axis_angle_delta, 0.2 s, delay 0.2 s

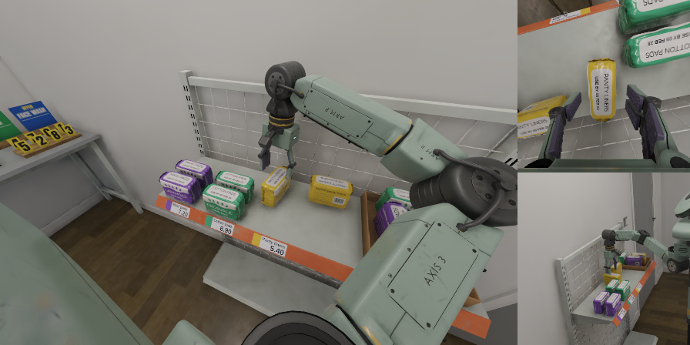R 617 202 122, 0 1 -100, 10 99 1, 73. Base. Camera 230 42 458, 66 38 -65, 50 -87 0

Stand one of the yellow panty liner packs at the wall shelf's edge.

position: 0.1 -0.3 0.0; rotation: -0.16 -0.12 0.98 2.5
